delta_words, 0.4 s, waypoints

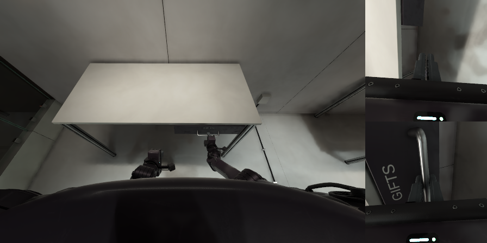R 197 870 421, 0 44 90, 0 90 -44, 12. L -112 648 204, 12 76 63, 0 64 -77, 3. Base. Head 0 58. Camera 1642, 0 85 53, 100 0 0

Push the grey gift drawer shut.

R left 1 down 1 away 11 tipaway 0 close 4 L away 1 open 3 B500500500 E500500
